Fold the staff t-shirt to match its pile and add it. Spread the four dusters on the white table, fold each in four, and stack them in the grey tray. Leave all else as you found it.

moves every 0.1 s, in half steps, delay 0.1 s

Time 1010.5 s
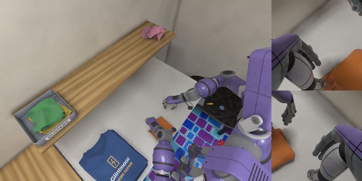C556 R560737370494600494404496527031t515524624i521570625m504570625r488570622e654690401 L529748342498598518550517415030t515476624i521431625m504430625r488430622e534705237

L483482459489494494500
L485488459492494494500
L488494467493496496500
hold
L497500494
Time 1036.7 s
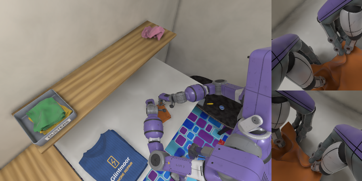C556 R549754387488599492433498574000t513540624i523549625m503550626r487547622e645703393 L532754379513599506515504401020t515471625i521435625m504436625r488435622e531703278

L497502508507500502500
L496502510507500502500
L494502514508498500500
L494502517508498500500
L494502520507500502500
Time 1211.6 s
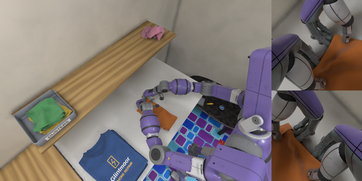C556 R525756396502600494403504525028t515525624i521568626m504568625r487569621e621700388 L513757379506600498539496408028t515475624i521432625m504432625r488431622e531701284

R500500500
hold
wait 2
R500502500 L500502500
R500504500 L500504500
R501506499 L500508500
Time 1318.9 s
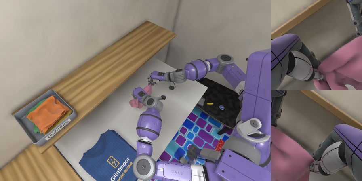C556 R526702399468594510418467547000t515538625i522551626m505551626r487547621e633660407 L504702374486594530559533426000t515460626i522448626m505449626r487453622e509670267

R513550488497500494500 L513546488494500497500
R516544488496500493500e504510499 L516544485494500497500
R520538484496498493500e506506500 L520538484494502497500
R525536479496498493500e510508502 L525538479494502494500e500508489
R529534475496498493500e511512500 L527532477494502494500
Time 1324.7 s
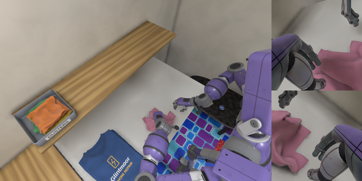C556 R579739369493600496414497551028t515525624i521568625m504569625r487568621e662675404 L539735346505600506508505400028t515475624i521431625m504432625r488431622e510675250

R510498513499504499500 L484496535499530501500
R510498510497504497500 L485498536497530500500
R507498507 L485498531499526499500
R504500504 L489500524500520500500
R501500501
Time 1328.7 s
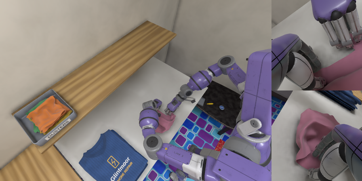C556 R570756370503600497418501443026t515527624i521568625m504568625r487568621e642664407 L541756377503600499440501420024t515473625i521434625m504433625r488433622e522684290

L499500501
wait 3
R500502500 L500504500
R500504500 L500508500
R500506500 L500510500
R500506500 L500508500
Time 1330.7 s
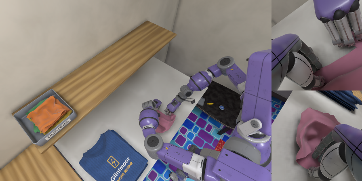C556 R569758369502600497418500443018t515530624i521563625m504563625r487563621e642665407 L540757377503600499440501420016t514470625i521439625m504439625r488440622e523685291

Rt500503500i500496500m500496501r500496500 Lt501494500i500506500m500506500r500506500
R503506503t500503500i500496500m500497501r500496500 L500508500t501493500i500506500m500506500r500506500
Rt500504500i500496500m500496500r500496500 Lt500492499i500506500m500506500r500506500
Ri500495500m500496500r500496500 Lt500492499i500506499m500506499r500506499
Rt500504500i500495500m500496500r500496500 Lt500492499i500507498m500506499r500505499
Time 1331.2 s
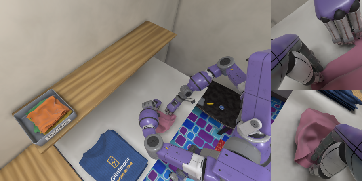C556 R569758369502600497418500443007t515535624i521557625m504556625r487557621e642665407 L540757378503600499440501420001t515463625i521447626m504447626r487449622e523685291

Rt500504500i500495500m500496501r500496500 Lt500494499i500503499m500501499
R503508503t500504500i500495500m500496500r500496500 Lt502479492i499512495m501505497
Rt500504500i500495499m500496500r500495500 L501510499t505464482i498521490m501510494
Rt500506500i500494499m500495500r500495500 Lt507455472i497528485m501514492
R504508502t500502499i500498499m500495500r500496500 Li497527486
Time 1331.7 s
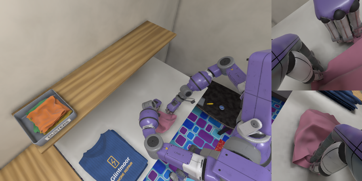C556 R569758369502600497418500443000t515537625i521552626m504551625r487550621e642665407 L541757378503600499440501420000t515460625i521448626m504451625r487453621e523685291

R504506502t501518494i499489496m500495498
Rt504535483i498479490m501490494 L499510499
Rt506546473i497472485m502487492 Lt507458474
R501506501500500500500m502487492 Lt507461475
Lt507465477
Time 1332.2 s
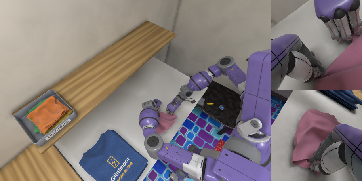C556 R570757369503600497418501443000t515540625i521550626m503549625r487547621e642665407 L541758378503600499440502420000t514451622i522448626m506450625r487453621e523685291

L500510497m500514493
hold
R501508501
hold
R501506501 Lt508470480m503512494
L497510497
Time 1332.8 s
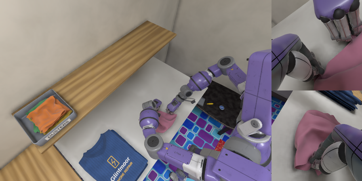C556 R570757369502600497418500443000t514543624i521549625m503549625r487547621e642665407 L541758378503600500440502420000t513447620i521453624m502451624r487453621e523685291

hold
hold
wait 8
R503502503 L500506494
R501498504 L499500496
R501490504 L499490496
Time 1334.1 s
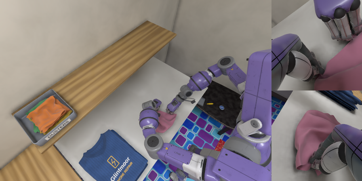C556 R570757369502600497418500443000t514543624i521549625m503549625r487547621e643665407 L540758378503600500440502420000t514446620i522452625m504451625r487453621e523685291

R500480503 L497480497
R500476503 L497474497
R501476504 L497472497
R501478504 L496472498
R501478504 L496474498
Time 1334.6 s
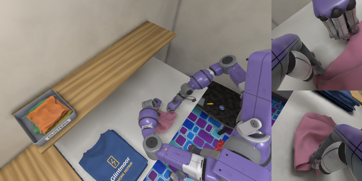C556 R570753370503600497418501443000t514543624i521549625m503549625r487547621e645663408 L540753377503600499440501420000t514446620i522452625m504450625r487453621e521683290

R501484501 L499480499
R501486501 L499484499t503490495i498510495m500506496r500496500
hold
Lm500506497
L500500500t503489494i498511496m501506497
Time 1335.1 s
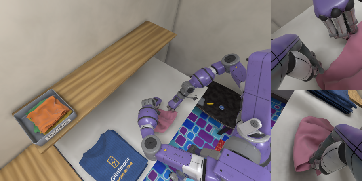C556 R570749371502600497418500443000t514543624i521549625m503549625r487547621e647661408 L539748377503600499440501420000t514446620i522452625m503450625r488450621e519680289

Lt502493495i499509497m501505497
Lt500501499i499504499m501503499
Lt499508502i498498500m501500500
hold
Lt499505501i500499500
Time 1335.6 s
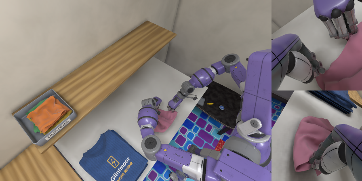C556 R570749371503600497418500443000t514543624i521549625m503549625r487547621e647661408 L539748377503600499440501420000t514449620i524452625m503451625r487449621e519680289

Lt498505501i501499500
Lt498508501i501496501m500497500r500497501
Lt497517502i502487503m499489501r500490501
Lt497526502i502479504m499482502r500483501
Lt497527503i502477504m499484502r500486500
Li501485502m500488500r500490499
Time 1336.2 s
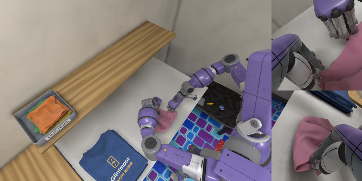C556 R570749371503600497418500443000t514543624i521549625m503549625r487547621e647661408 L539748377503600499440501420013t512468621i525441628m503438626r487437622e519680289

Lt501506501i500490500m501494499
Lt502501501i499492499r500498500
Lt502500501m501499500
Lt502499501i498495498
Lt501499501i498501498
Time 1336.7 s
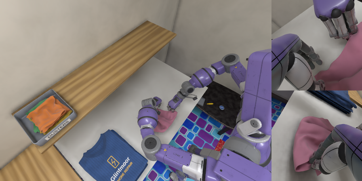C556 R570749371503600497418500443000t514543624i521549625m503549625r487547621e647661408 L539748377503600499440501420033t513477622i524428628m504430625r487430622e519680289

Lt501499501
Li499503499
hold
Lt501499501i499501499m500501500
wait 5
L500506503
L501512504
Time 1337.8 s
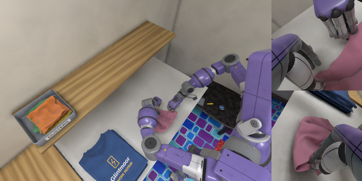C556 R570749371503600497418500443000t514543624i521549625m503549625r487547621e647661408 L539748377503600499440501420029t515475624i521431626m504431626r487430622e519680289

L504520504497502500500
L504524504496504501500
L504526507497504503500
L503526506497502503500
L504522504497502503500
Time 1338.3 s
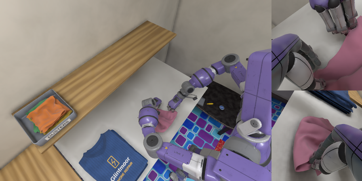C556 R570749371503600497418501443000t514543624i521549625m503549625r487547621e647661408 L540753378502600497438499421029t515475624i521431626m504431626r487430622e522683292

L503516503499502501500
hold
hold
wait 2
L500502500
L500506500
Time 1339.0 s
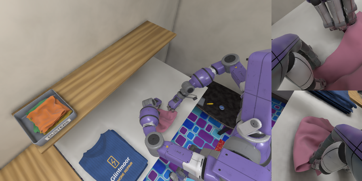C556 R570749371503600497418500443000t514543624i521549625m503549625r487547621e647661408 L540756378501600496438498422030t515475624i521431626m504431626r487430622e524684294

L500508500
L500510500
L500510500
L499510499m500499500
L499510499
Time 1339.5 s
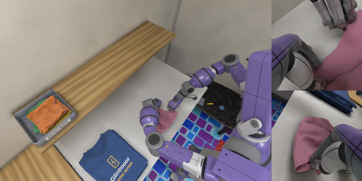C556 R570749371503600497418500443000t514543624i521549625m503549625r487547621e647661408 L540757379502600496438498422029t515475624i521431625m504432625r487430622e525685294

hold
Lm500498501
hold
Li500498500
Lt501500500m500497502
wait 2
Lm499496502
Lt500495500i500503501m500503501r500505500
hold
Lt500495500i500504500m500504501r500505500
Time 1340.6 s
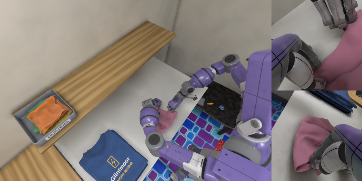C556 R570749371503600497418500443000t514543624i521549625m503549625r487547621e647661408 L540758379502600497438499422026t515474625i521432626m504433625r487433622e525686294

Lt500495500i500507500m500504501r500506500
Lt500496500m500504500
Lt500495500i500506500m500504500r500506500
Lt500495500i500507500m500504501r500506500
Lt500495500i500507500m500504501r500506500
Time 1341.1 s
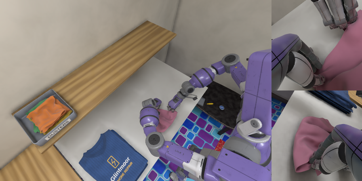C556 R570749371503600497418500443000t514543624i521549625m503549625r487547621e647661408 L540758379502600497438499422012t515467625i521439626m504440625r487441622e525686294

Lt500495500i500507500m500504501r500506500
Lt499495500i500507499m500505500r500506500
Lt499494500i500507499m500505500r500506500
Lt499493499i500507498m500505500r500506499
L499508496t499497499m500505500
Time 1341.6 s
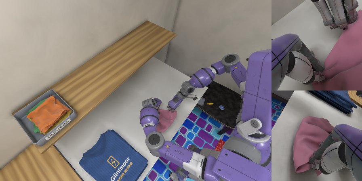C556 R570749371503600497418500443000t514543624i521549625m503549625r487547621e647661408 L540757379502600497438498422001t516463626i521447626m504447625r487450622e525685294

Li499504499m500505500
L500510497t499495499m500501500
Lt501479492i499511495m500503497
Lt504463482i498520490m500508495
L500508497t506453472i497527485m501512493
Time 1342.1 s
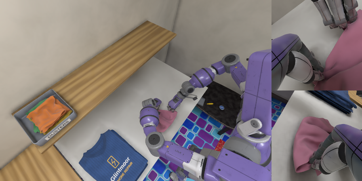C556 R570749371503600497418500443000t514543624i521549625m503549625r487547621e647661408 L540757379501600496438498422000t516461625i522449626m504450625r487453621e525685294

Lt506455473
L501508499
Li496529485
L500510497
hold
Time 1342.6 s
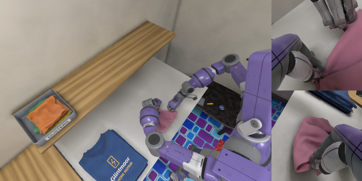C556 R570749371503600497418500443000t514543624i521549625m503549625r487547621e647661408 L540757379502600496438498422000t514455624i522447626m502451624r487453621e525685294

hold
hold
Lt508460475
Lm504513494
Lt508460475
hold
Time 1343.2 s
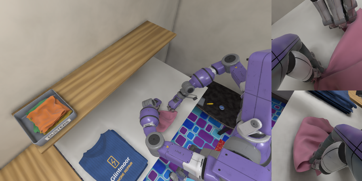C556 R570749371503600497418500443000t514543624i521549625m503549625r487547621e647661408 L540758379502600496438498422000t513454623i522449626m502450625r487453621e525686294

Lm504513493
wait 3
L499510499
hold
hold
L499500499
L499496499
L497490497
L497480497
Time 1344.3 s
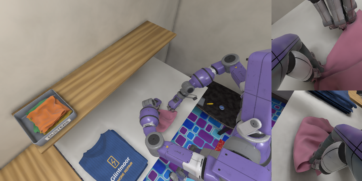C556 R570749371503600497418500443000t514543624i521549625m503549625r487547621e647661408 L540757378501600496438498422000t513455624i522449626m501449625r487453621e524685294

L496474498
L497472500
L496472498
L497474497
L497480497
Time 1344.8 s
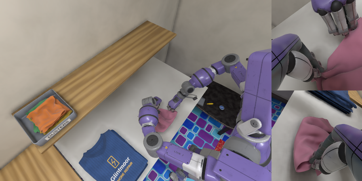C556 R570749371503600497418500443000t514543624i521549625m503549625r487547621e647661408 L539750378501600496438498422000t513454624i522449626m501449625r487453621e522682292

L500486500
L499492501
hold
hold
hold
R498488504500504500500 L497488497500494500500
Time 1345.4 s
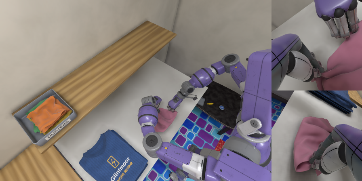C556 R570749371503600497418500443000t514543624i521549625m503549625r487547621e647661408 L539748378501600496438498422000t513454624i522449626m501449625r487453621e521681292

R498474510499508501500 L492474494501488499500
R495456518498514504500 L483458491504480499500e474472470
R494448522498518504500 L480450488506474497500e470466462
R492442527498522504500 L476442487506470497500
R489442527497522503500 L475444488504470496500t508460475
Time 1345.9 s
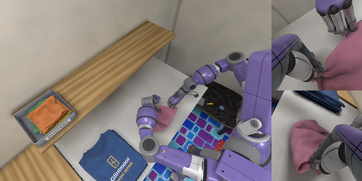C556 R569740375500600496412498452000t514543624i521549625m503549625r487547621e651657408 L536738376503600499451501413000t513454624i522449626m501449625r487453621e516675286

R485444525497522503500 L472446488504470496500
R482448522498520504500 L472450488504470496500
R478448523500522506500 L471450487506470497500
R475450523498524507500e507478499 L469450488507472499500
R473452523498526507500 L466452488508472500500
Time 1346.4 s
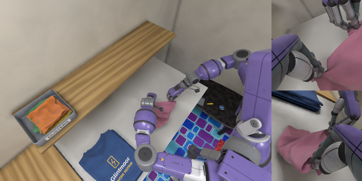C556 R565725381495600495405494471000t514543624i521549625m503550625r487547621e657652408 L528725373505600505476506403000t513454624i522449626m501449625r487453621e510668276

R470452526498526507500 L464454488506470500500
R468454527498526507500 L461456488506470500500
R467454529498526507500 L461456488507472499500
R464454529498526507500 L458456488507472499500e492476469
R464456529500526506500 L458458488506470500500
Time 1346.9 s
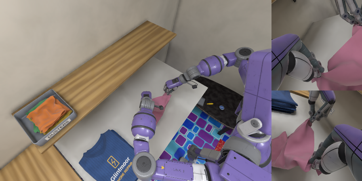C556 R556713388488599495401487493000t513543624i521549625m503550625r487547621e657648408 L519713370503599513501513401000t513454623i522449626m501449625r487453621e508662267

R461454529501528507500 L458456488507468502500
R462456530500528508500 L461458491508470500500
R464458529498526507500e482488501 L461460491507470499500
R465460527498526507500e475486499 L463460491506472500500
R465458525501526507500m503485492 L465458489507472502500
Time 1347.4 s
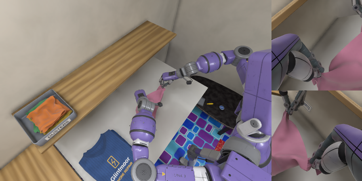C556 R546702396481598498403482517000t513544623i521549625m503551626r487547621e652646408 L508702368499598519528519406000t513454623i522449626m501449626r487453621e507658261

R465458522503526509500 L468460489508472503500
R467462520505526509500 L469462491507470504500
R467460518505526509500t509533478i497478487 L470460492506470506500
R467460518504526510500 L472460494506472506500
R466462516504526510500 L470462492508472506500
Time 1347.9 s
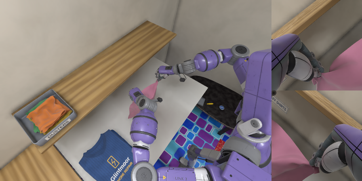C556 R537691402474596506412474539000t512550621i521545624m502552627r487547621e646644408 L499691365491597524550526417000t513454623i522450626m501448626r487453621e507655258

R466464513504528507500 L472464494508470506500
R464464512504526507500e455484493 L473464492508470506500
R470468509504522507500e463484493 L480470494506476506500
R481480507504516504500e473492495 L486480497503484503500
R490488504t508529480i497480488e486494497 L493488498501492501500e500488503
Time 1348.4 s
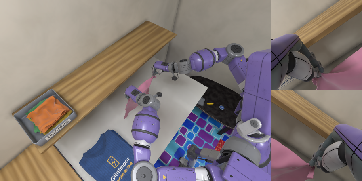C556 R529682405470594515424467556000t512554619i521544623m502549626r487547621e636641407 L492682364480594527566533433000t513453623i522450626m501448626r487453621e507654259

R496496501501502501500t508528481 L497496500
hold
Rt503500501i499499500m502498498r500504500
Ri499500500
Rt503501500i499498499m502497497r500503500
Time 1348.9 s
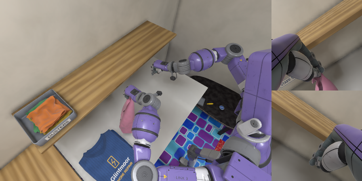C556 R528681406470594517425466557000t513553620i521547624m503551626r487549621e634640406 L492681364479594527568534435000t513453623i522450626m501448626r487453621e507652260

Rt503506497i499493497m502494496
Rt503511494i500490496m502492496
Rt503510494i500491497m501492496
Rt500496500i499500500m500496498
Rt498493502i498504501m500498499
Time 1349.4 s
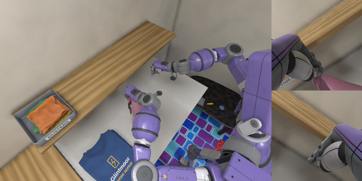C556 R528681406470594517425466557000t515553620i525545624m503551626r487551621e634640406 L492681364479594527568534435000t513453623i522450626m501448626r487453621e507652260

Rt498492503m501499499
Rt499494502
Rt498494502i501502501m500499499
Rt498494501
Ri502503501
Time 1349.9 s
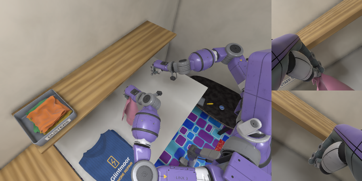C556 R528681406470594517425466557000t514551620i523547625m503551626r487551621e634640406 L492681364479594527568534435000t513453623i522450626m501448626r487453621e507652260

Rt497493501
hold
Ri502504501
hold
Rt496494501
